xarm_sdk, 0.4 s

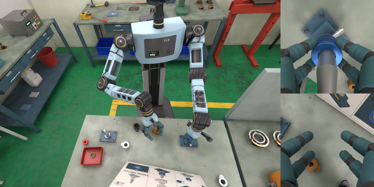R 583 -124 161, 52 17 -84, 31 -95 0, 41, tips 19 -29 131, 19 29 131, -19 29 131, -19 -29 131. L 605 95 88, 1 0 -100, 57 -82 0, 25, tips 19 20 130, 19 -22 130, -19 -23 130, -19 22 131. Base. Camera 870 -186 923, -61 2 -79, 13 99 -7
right.set_servo_cartesian([583.4, -123.7, 161.1, 179.8, -32.9, 18.3])
right.set_gripper_position(315)
right.move_thumb(18.6, -29.0, 131.1)
right.move_index(18.6, 28.6, 131.1)
right.move_middle(-18.6, 29.1, 130.8)
right.move_ring(-18.6, -29.4, 130.7)
left.set_servo_cartesian([604.7, 94.7, 87.9, -180.0, -0.5, 34.8])
left.set_gripper_position(191)
left.move_thumb(19.4, 19.7, 129.6)
left.move_index(18.6, -21.7, 130.3)
left.move_middle(-18.6, -23.1, 130.4)
left.move_ring(-18.6, 22.0, 130.6)
base.move(0.0, 0.0, 0.0)

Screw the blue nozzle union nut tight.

right.set_servo_cartesian([583.0, -123.6, 161.3, 179.7, -32.9, 18.3])
right.set_gripper_position(317)
right.move_thumb(18.6, -29.4, 131.3)
right.move_index(18.6, 28.9, 131.1)
right.move_middle(-18.6, 29.9, 130.8)
right.move_ring(-18.6, -29.0, 130.7)
left.set_servo_cartesian([603.8, 95.0, 87.8, -179.8, -0.4, -20.2])
left.set_gripper_position(71)
left.move_thumb(18.4, -9.4, 114.6)
left.move_index(18.6, 21.4, 102.3)
left.move_middle(-18.6, 21.0, 102.4)
left.move_ring(-18.6, -23.2, 100.5)
base.move(-0.2, 0.0, 0.0)
